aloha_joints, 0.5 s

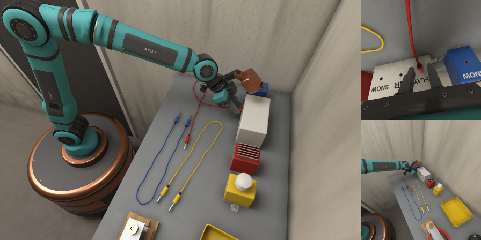R joints 3 11 104 -22 28 32, 870 -80 54, 61 -20 -77, 32 95 0, 30. Camera 672 -634 702, -4 61 -79, 100 0 -5
[0.048, 0.189, 1.813, -0.384, 0.489, 0.557, 0.27]

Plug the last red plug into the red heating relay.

[0.020, 0.136, 1.822, -0.523, 0.605, 0.807, 0.27]
